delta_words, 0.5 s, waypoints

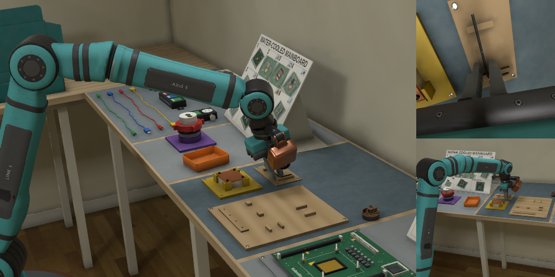R 118 751 1686, 18 97 14, 91 -21 36, 12. Camera 763, -3 35 93, 100 8 0

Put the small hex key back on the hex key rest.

R left 23 up 67 near 9 tipaway 0 close 3
